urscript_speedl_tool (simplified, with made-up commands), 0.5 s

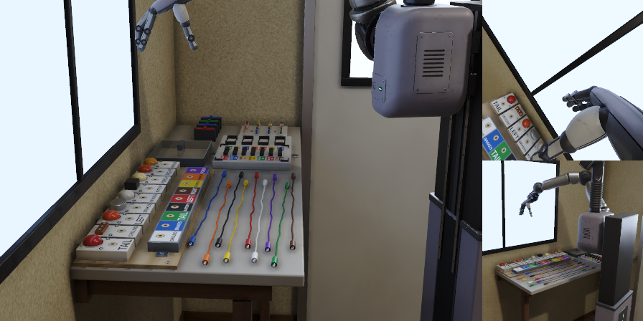R -141 147 1295, 0 100 0, -99 0 -12, 81, tips 13 -10 103, 18 89 104, 3 90 105, -11 90 102. Base. Camera 543, 0 28 96, 100 0 0

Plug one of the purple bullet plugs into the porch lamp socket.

speedl(in_tool([0.001, 0.000, 0.000, 0.00, 0.00, 0.00]), a=5)
rq_move(0)
set_thumb([0.000, 0.000, 0.000])
set_index([0.000, 0.000, 0.000])
set_middle([0.000, 0.000, 0.000])
set_ring([0.000, 0.000, 0.000])
set_base([0.036, 0.102, 0.063])
